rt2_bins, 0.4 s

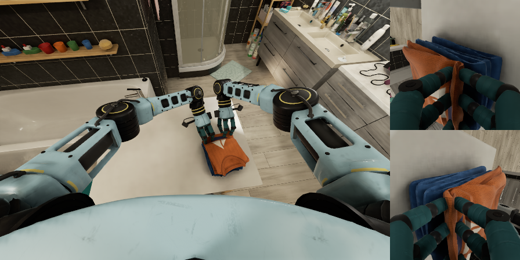R 428 -160 88, -67 -15 -73, -69 -25 68, 3, tips 18 -14 129, 19 4 131, -19 6 132, -19 -13 130. L 394 -64 89, -61 -32 -73, 69 25 -68, 2, tips 18 11 129, 19 -7 132, -19 -8 129, -19 10 128. Base. Head 0 60. Camera 122 -1 656, 50 0 -87, 0 -100 0

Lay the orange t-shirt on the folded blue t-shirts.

0 128 128 128 128 128 128 254 128 127 129 128 129 129 128 129 130 128 126 130 128 128 128 128 129 127 254 128 130 130 128 127 130 128 127 129 128 130 130 128 128 128 128 128
